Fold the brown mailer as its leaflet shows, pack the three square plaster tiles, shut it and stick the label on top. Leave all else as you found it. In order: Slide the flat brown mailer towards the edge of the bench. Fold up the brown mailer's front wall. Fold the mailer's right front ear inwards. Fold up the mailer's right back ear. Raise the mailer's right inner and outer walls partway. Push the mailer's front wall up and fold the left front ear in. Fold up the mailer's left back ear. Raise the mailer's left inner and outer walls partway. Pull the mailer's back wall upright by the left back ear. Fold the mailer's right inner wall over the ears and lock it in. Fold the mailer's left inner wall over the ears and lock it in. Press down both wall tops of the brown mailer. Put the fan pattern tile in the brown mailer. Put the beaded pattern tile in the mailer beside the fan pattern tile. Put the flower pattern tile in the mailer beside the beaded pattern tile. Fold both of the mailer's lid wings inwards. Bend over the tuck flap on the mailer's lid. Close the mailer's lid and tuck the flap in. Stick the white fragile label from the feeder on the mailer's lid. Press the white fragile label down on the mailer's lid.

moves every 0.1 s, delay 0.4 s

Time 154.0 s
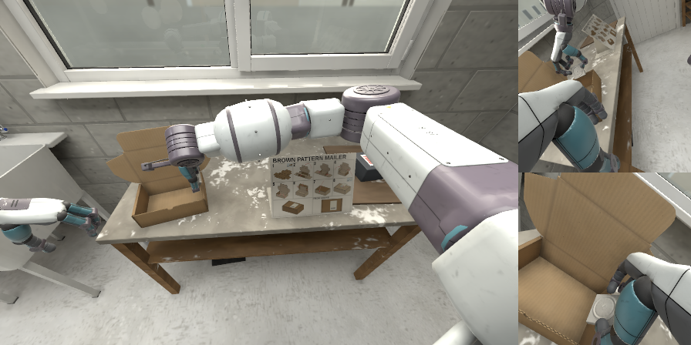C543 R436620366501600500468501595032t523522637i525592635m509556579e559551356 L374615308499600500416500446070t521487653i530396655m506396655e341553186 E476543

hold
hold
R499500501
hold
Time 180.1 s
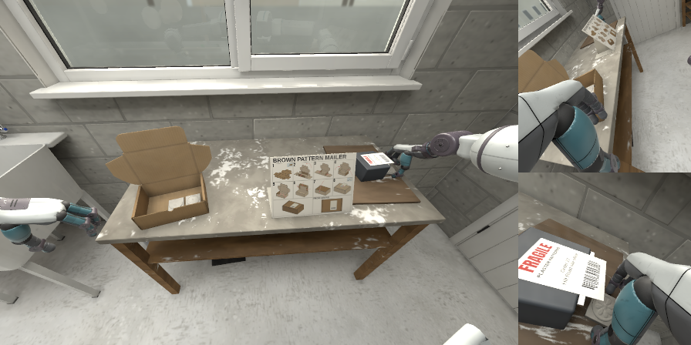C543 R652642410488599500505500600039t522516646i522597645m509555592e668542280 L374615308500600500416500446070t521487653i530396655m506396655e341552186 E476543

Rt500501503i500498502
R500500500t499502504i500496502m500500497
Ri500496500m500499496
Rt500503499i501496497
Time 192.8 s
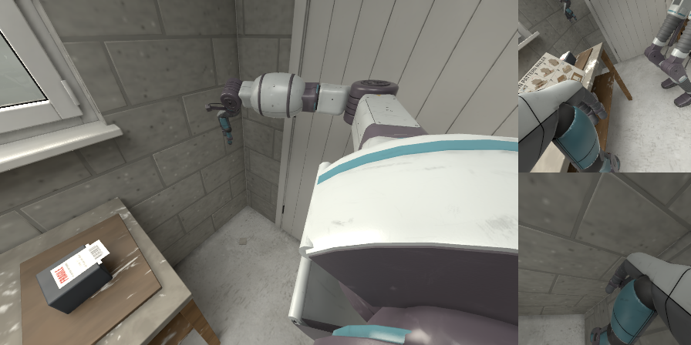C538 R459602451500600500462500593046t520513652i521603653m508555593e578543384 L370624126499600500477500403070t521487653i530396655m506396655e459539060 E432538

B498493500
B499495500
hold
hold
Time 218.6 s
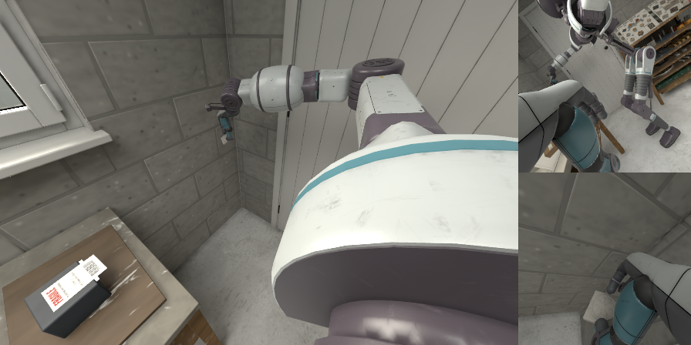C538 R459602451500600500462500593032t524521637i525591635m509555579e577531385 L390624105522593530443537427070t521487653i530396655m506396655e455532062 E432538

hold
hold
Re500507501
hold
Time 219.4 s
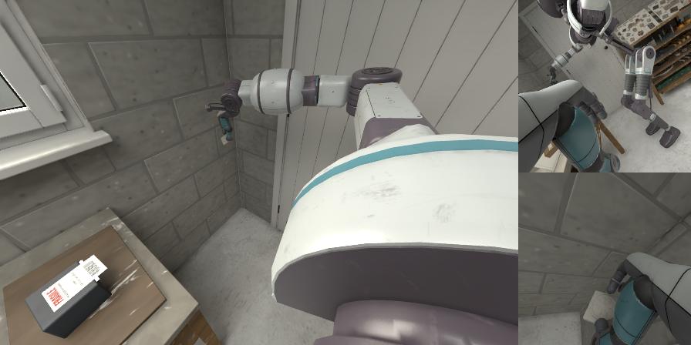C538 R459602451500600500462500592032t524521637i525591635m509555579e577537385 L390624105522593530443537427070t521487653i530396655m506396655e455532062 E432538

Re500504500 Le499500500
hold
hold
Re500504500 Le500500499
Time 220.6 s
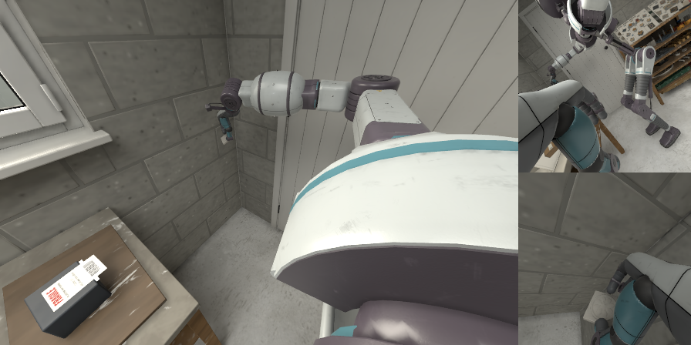C538 R459602451500600500462500593032t524521637i525591635m509555579e578540385 L390624105522593530443537427070t521487653i530396655m506396655e455532062 E432538

E506501
E526502
E557504
E592507
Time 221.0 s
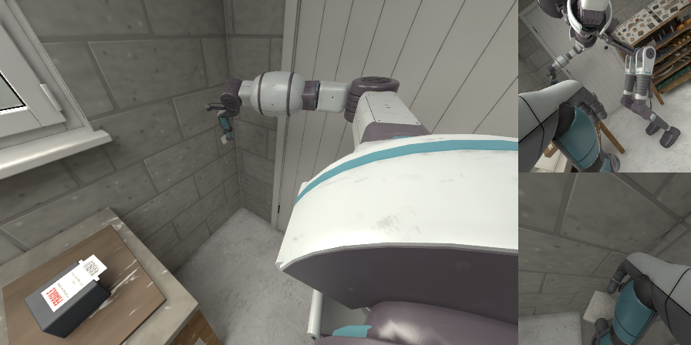C538 R459602451500600500462500593032t524521637i525591635m509555579e578541385 L390624105522593530443537427070t521487653i530396655m506396655e455532062 E432538

E622510
E642511
E650512
R500500500 E644511
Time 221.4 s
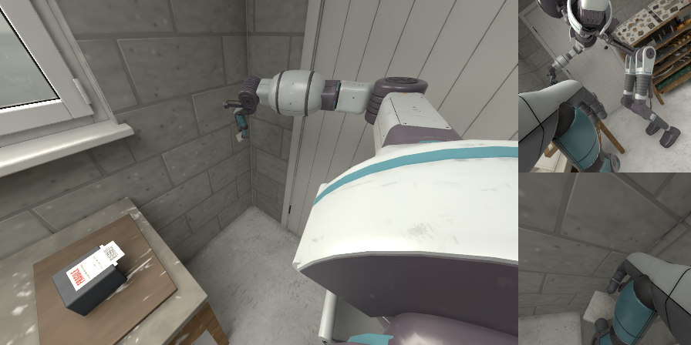C539 R500601455500600500479500598032t524521637i525591635m509555579e605540368 L369623127527593525430537439070t521487653i530396655m506396655e426532073 E442539

E625510
E595507
E558505
hold
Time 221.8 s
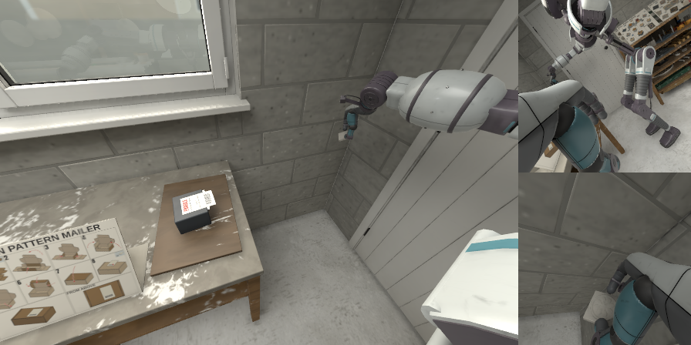C542 R627600417500600500538500593032t524521637i525591635m509555579e665539286 L334622220537593506408537488070t521487653i530396655m506396655e351531143 E477541

hold
hold
hold
hold
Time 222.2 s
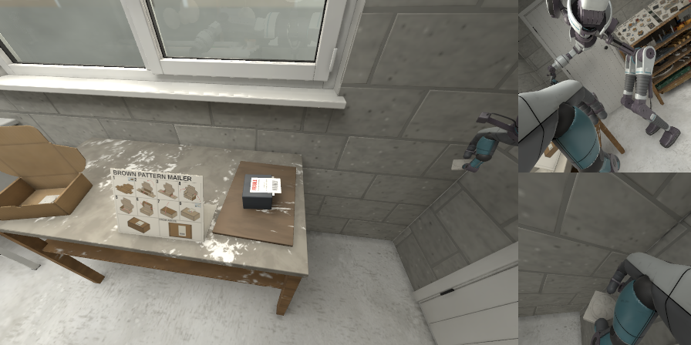C543 R680600367500600500566500576032t524521637i525591635m509555579e674539231 L340622274537593494409537518070t521487653i530396655m506396655e331530196 E495543

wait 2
B500501500
B500503500
B500505500
B500507500
B500509500
B501511500
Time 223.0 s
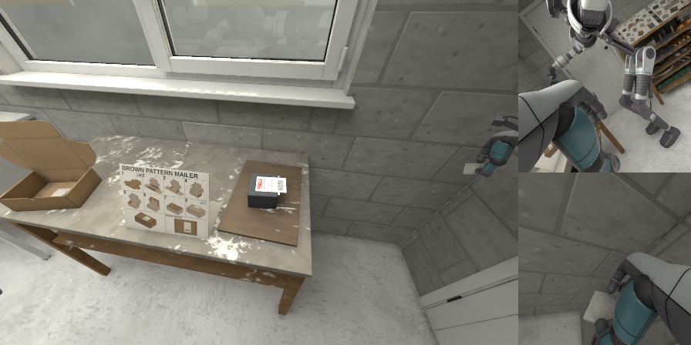C543 R682600365500600500566500575032t524521637i525591635m509555579e674539229 L340622275537593493409537520070t521487653i530396655m506396655e330530198 E496543

B501513500
B501514501
B500516501
B500519500
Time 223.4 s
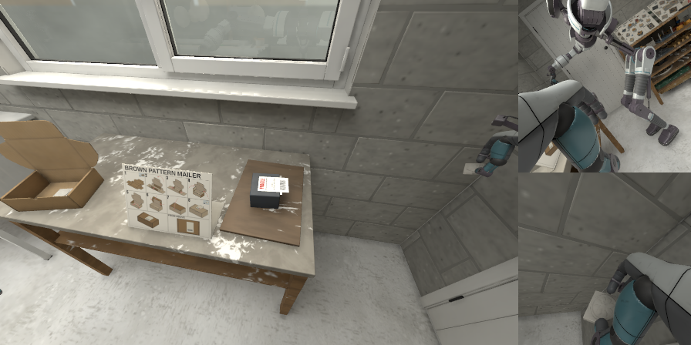C543 R682600365500600500566500575032t524521637i525591635m509555579e674539229 L340622275537593493409537520070t521487653i530396655m506396655e330530198 E496543

B501521500
B501522500
B501524501
B501526500
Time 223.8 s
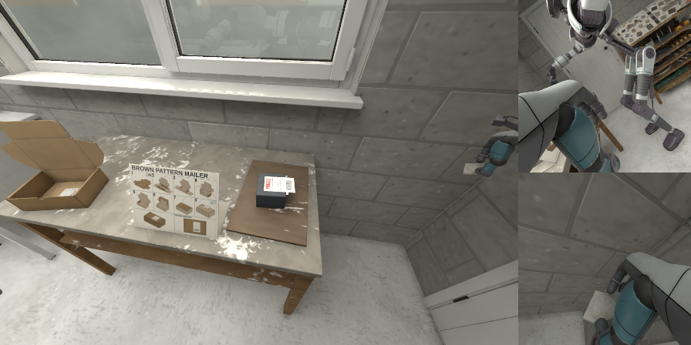C543 R682600365500600500566500575032t524521637i525591635m509555579e673539229 L340622275537593493409537520070t521487653i530396655m506396655e329530198 E496543

B501527500
B501528500
B501530501
B501532501
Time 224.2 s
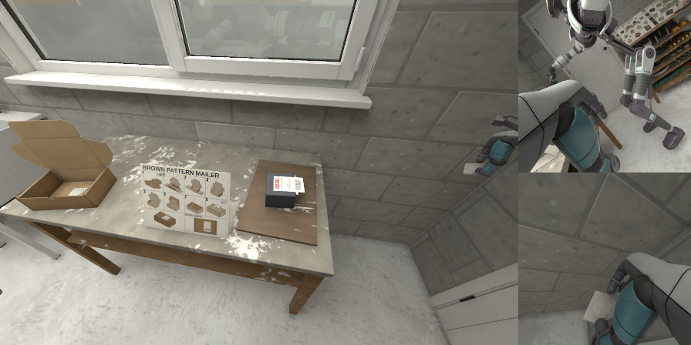C543 R682600365500600500566500575032t524521637i525591635m509555579e673539229 L340622275537593493409537520070t521487653i530396655m506396655e329530198 E496543

B501533501
B502535500
B502536500
B502537500
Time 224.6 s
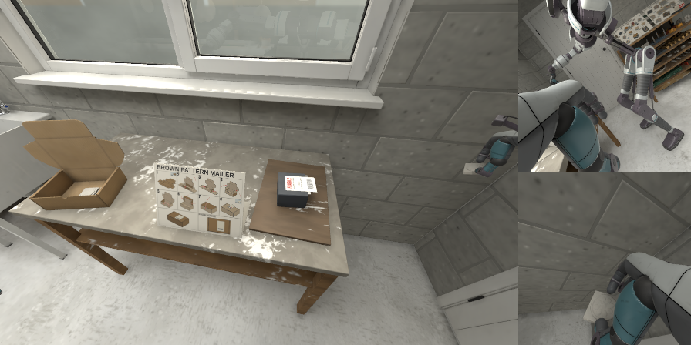C543 R682600365500600500566500575032t524521637i525591635m509555579e672539229 L340622275537593493409537520070t521487653i530396655m506396655e328530198 E496543

B501537501
B501538501
B501540501
B502541500
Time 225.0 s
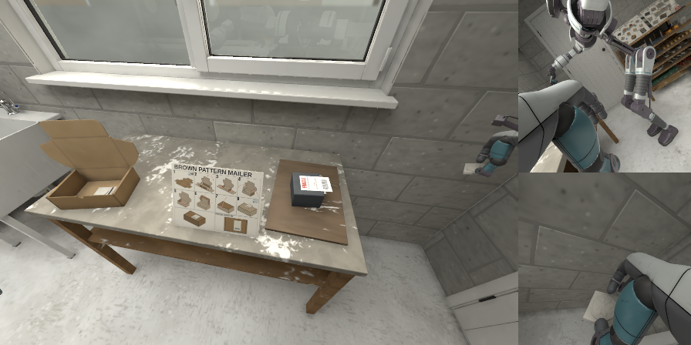C543 R682600365500600500566500575032t524521637i525591635m509555579e672539229 L340622275537593493409537520070t521487653i530396655m506396655e328530198 E496543

B502541500
B502541501
B501542501
B501542501
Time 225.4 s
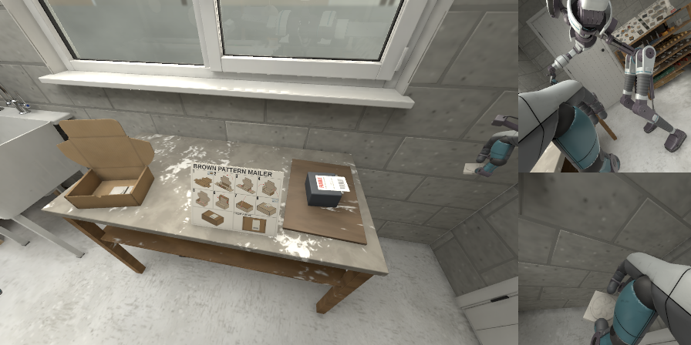C543 R682600365500600500566500575032t524521637i525591635m509555579e672539229 L340622276537593493409537520070t521487653i530396655m506396655e328530198 E496543

B502543500
B502543501
B502543500
B501543501
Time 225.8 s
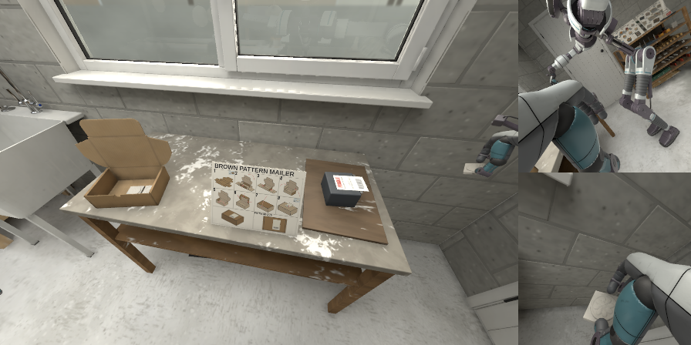C543 R682600365500600500566500575032t524521637i525591635m509555579e672539229 L340622275537593493409537520070t521487653i530396655m506396655e328530198 E496543

B501543500
B502543501
B502542501
B502542501
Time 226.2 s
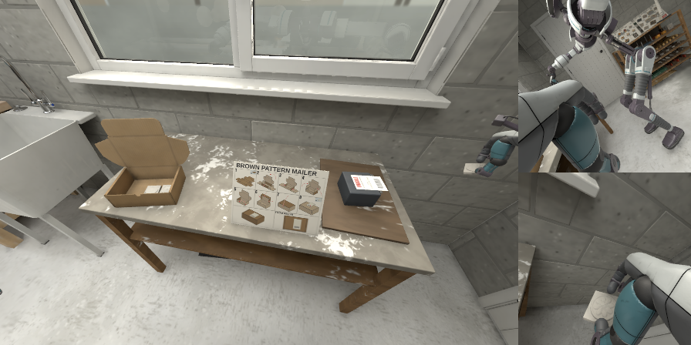C543 R682600365500600500566500575032t524521637i525591635m509555579e672539229 L341622275537593493409537520070t521487653i530396655m506396655e328530198 E496543

B501542500
B502541500
B502540501
B502540501
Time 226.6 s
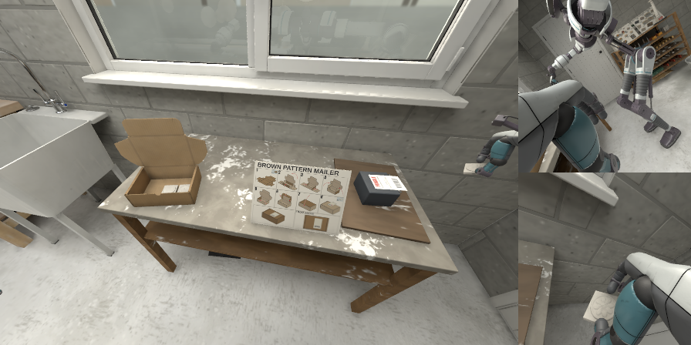C543 R682600365500600500566500575032t524521637i525591635m509555579e672539229 L340622275537593493409537520070t521487653i530396655m506396655e328530198 E496543

B501539501
B501538500
B501536500
B501535500
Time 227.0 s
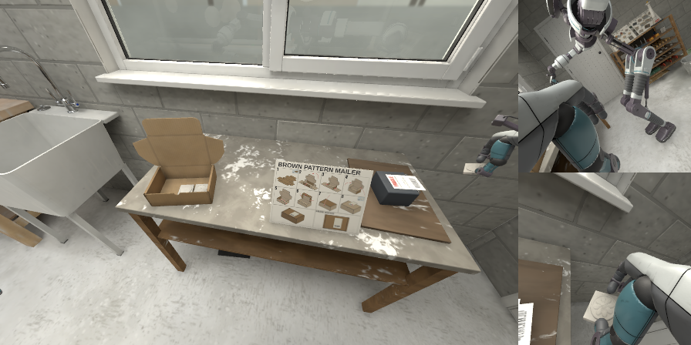C543 R682600365500600500566500575032t524521637i525591635m509555579e672539229 L340622276537593493409537520070t521487653i530396655m506396655e328530198 E496543

B501534501
B502534501
B502532501
B501530500
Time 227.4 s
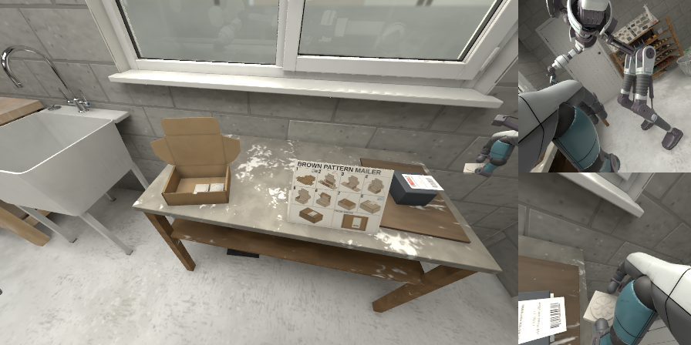C543 R682600365500600500566500575032t524521637i525591635m509555579e673539229 L341622276537593493409537520070t521487653i530396655m506396655e329530198 E496543

B501529500
B501528500
B501526501
B501524501
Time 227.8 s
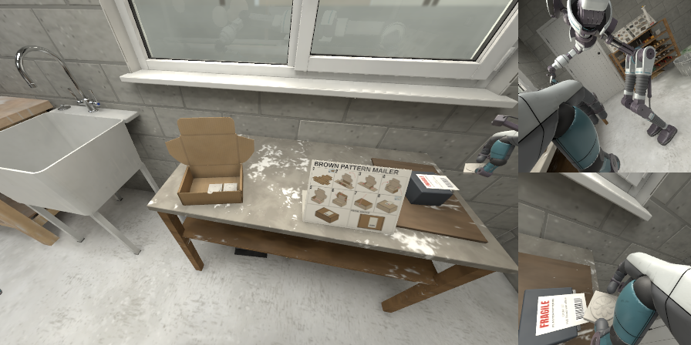C543 R682600365500600500566500575032t524521637i525591635m509555579e673539229 L341622275537593493409537520070t521487653i530396655m506396655e329530198 E496543

B501522500
B501520500
B500518500
B500517500
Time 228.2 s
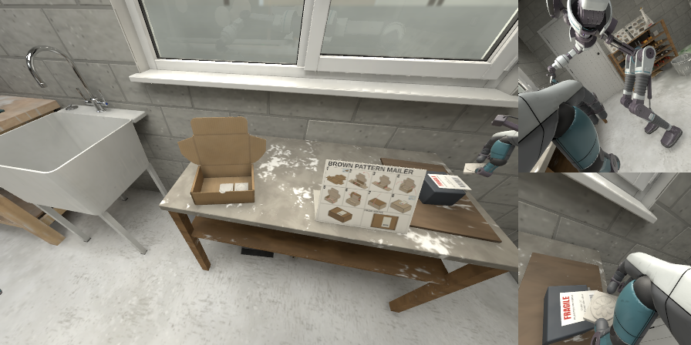C543 R682600365500600500566500575032t524521637i525591635m509555579e673539229 L340622275537593493409537520070t521487653i530396655m506396655e329530198 E496543

B501515500
B501513500
B501511500
B500509500
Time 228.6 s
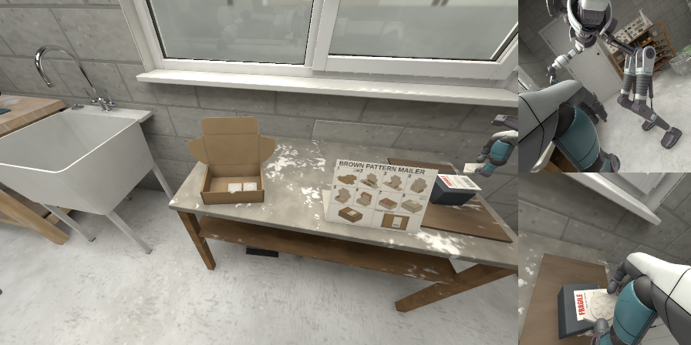C543 R682600365500600500566500575032t524521637i525591635m509555579e673539229 L340622275537593493409537520070t521487653i530396655m506396655e330530198 E496543

B500507500
B500505501
hold
hold
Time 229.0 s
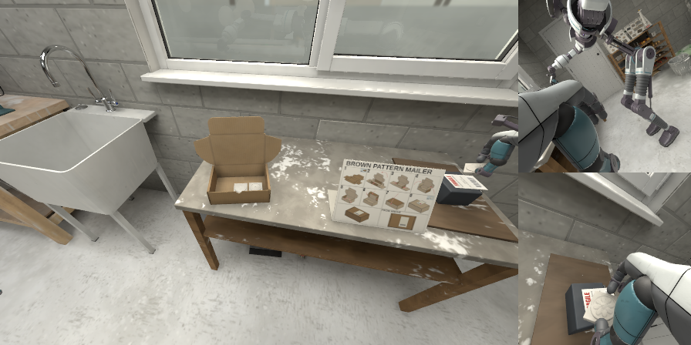C543 R682600365500600500566500575032t524521637i525591635m509555579e674539229 L341622275537593493409537520070t521487653i530396655m506396655e330530198 E496543

hold
hold
hold
hold
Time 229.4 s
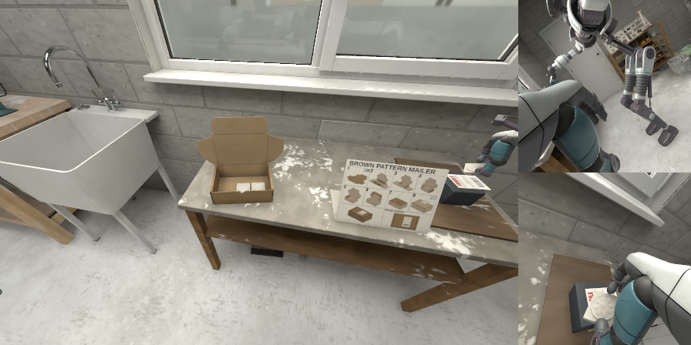C543 R682600365500600500566500575032t524521637i525591635m509555579e675539229 L341622275537593493409537520070t521487653i530396655m506396655e331530198 E496543

R490491516500496500500
R481482533500493500500
R476477543500491500500
R475478542500491500500
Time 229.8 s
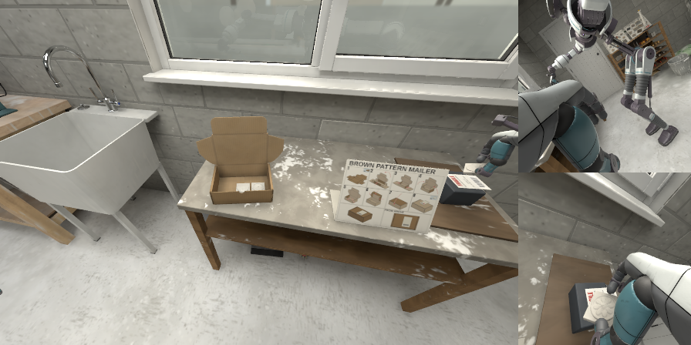C543 R682600365500600500566500575032t524521637i525591635m509555579e674539229 L340622276537593493409537520070t521487653i530396655m506396655e330530198 E496543

R471479538500491500500
R467479534500491499500
R460482529500491499500
R454485524501491500500
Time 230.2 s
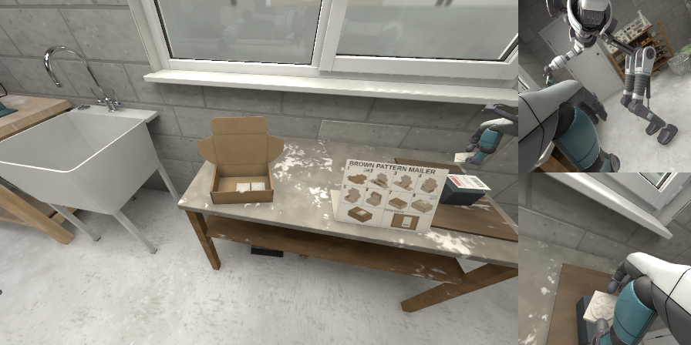C543 R674593377499600500559500581032t524521637i525591635m509555579e672543242 L340622275537593493409537520070t521487653i530396655m506396655e330530198 E496543

R449490517501491500500e493499522
R447492510500492500500
R444494506500492500500
R443496504500492500500
